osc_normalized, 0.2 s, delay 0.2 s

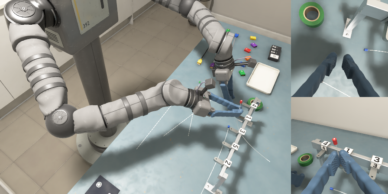R 754 -30 156, 85 45 -28, 50 -86 12, 0. L 711 87 76, 42 -3 -91, 7 -100 7, 12. Camera 718 -556 750, -34 53 -78, 84 55 0

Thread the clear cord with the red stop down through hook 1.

[0.000, 0.000, 0.000, 0.000, 0.000, 0.000, 0.55, 0.000, 0.000, 0.000, 0.000, 0.000, 0.000, 0.80]
